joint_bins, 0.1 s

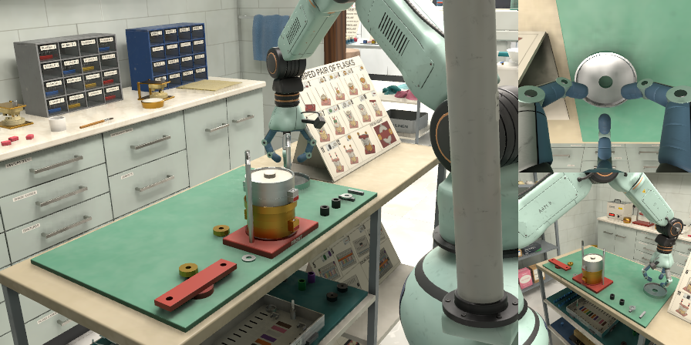R joints 26 40 83 4 51 -89, 507 -256 65, -1 0 -100, 49 87 0, 48, tips 0 -32 133, 27 16 132, -28 16 132. Torso joints 290. Base. Camera -246 839 499, 58 -75 -32, -80 -60 -4

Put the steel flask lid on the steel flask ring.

128 129 130 128 124 128 99 128 126 132 132 130 133 124 130 133 128 128 128 128
